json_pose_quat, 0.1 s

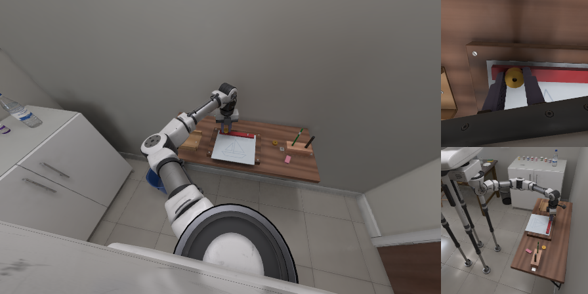R 803 87 58, 0 0 -100, 26 -97 0, 26. Base. Camera 244 14 633, 60 11 -79, 18 -98 0
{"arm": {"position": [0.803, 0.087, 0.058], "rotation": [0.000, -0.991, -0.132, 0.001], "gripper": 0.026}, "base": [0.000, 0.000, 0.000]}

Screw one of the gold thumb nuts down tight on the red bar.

{"arm": {"position": [0.801, 0.088, 0.058], "rotation": [0.001, -0.992, 0.124, 0.001], "gripper": 0.000}}
